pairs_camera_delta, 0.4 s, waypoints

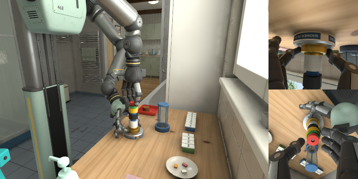R -5 47 699, 1 97 26, -43 -23 87, 38, tips 0 -29 145, 23 27 147, 0 27 146, -23 26 146. L -10 168 735, 53 75 -40, 74 -18 65, 52, tips 0 37 144, 23 -78 145, 0 -33 146, -23 -78 145. Base. Camera 385, 0 -97 -25

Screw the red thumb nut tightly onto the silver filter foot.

R: position x=+1 y=+1 z=+0 rotation rx=-0.2 ry=-49.2 rz=-13.1 grip=-1 thumb thumb_x=+0 thumb_y=-1 thumb_z=+0 index index_x=+0 index_y=+0 index_z=+0 middle middle_x=+0 middle_y=+0 middle_z=+0 ring ring_x=+0 ring_y=+0 ring_z=+0 | L: position x=-1 y=+3 z=+1 rotation rx=+0.3 ry=+0.1 rz=+0.1 grip=-15 thumb thumb_x=+0 thumb_y=-32 thumb_z=-10 index index_x=+0 index_y=+0 index_z=+0 middle middle_x=+0 middle_y=+45 middle_z=-19 ring ring_x=+0 ring_y=+0 ring_z=+0 | base forward=+0 left=+0 turn_left=+0.0
